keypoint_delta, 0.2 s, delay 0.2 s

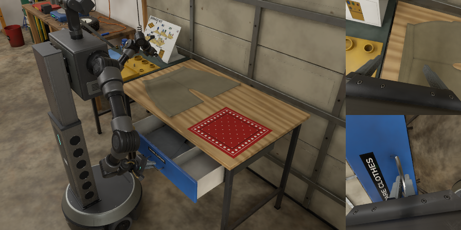R -141 1183 1252, 69 47 55, -36 89 -29, 10. L -142 916 2066, 46 82 34, 59 0 -81, 110. Base. Camera 1226, -1 56 83, 100 3 0

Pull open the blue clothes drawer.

R465499473496511496503494501 L500500500 B500500500
